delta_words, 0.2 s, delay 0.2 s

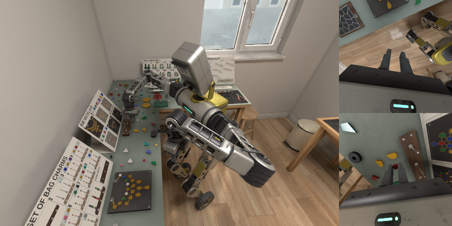R -282 772 866, 1 100 0, -99 1 15, 14. L 20 560 400, 0 100 1, 49 -1 87, 24. Base. Camera 877, -1 63 78, 100 1 0

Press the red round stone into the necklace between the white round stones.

R left 4 up 1 near 120 ccw 1 close 14 L right 0 B500500500
